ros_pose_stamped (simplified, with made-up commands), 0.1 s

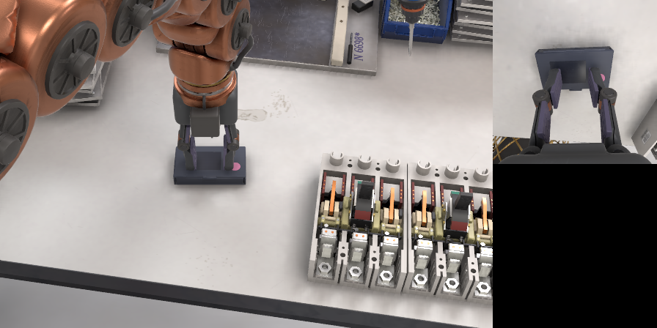R 599 356 32, 5 6 -100, 81 -58 0, 34. Camera 276 -159 675, 40 55 -73, 81 -59 1
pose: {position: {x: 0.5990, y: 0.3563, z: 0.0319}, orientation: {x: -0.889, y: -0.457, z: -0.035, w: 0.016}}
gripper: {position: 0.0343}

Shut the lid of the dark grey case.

pose: {position: {x: 0.5985, y: 0.3552, z: 0.0236}, orientation: {x: -0.889, y: -0.457, z: -0.032, w: 0.016}}
gripper: {position: 0.0330}
